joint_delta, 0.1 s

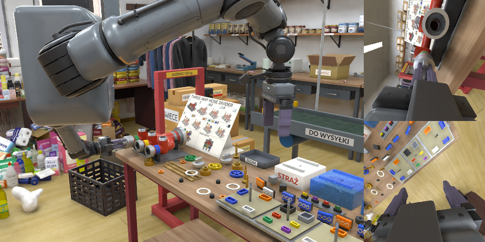R joints 115 15 -113 86 -75 26 160, 529 -78 353, 0 0 -100, 0 -100 0, 94. L joints -45 23 34 54 23 57 -27, 71 747 66, 88 48 0, 3 -5 -100, 13. Torso joints 558. Base. Camera 160 -923 606, 13 96 -25, 99 -13 -2

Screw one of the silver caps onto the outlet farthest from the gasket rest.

L500499502499496501507511 B500500500
